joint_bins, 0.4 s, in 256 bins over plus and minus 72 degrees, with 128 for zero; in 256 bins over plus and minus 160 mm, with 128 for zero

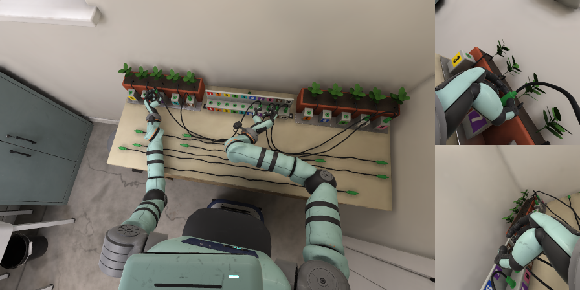R joints 61 21 -69 94 101 146 -63, 567 -71 182, 97 10 -20, 10 -99 -1, 11, tips 14 23 91, 14 56 92, 6 36 62. L joints 22 11 21 72 -37 4 136, 630 407 98, 92 -38 12, -39 -92 5, 3, tips 14 -28 90, 15 -48 91, 6 -38 52. Torso joints 303. Base. Camera 195 -36 940, 25 15 -96, 18 -98 -10

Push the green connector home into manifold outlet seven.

128 128 128 128 128 128 128 34 128 128 128 128 128 128 128 128 128 129 128 129 126 127 130 127 0 128 128 128 128 128 128 128 128 128 128 128 128 128
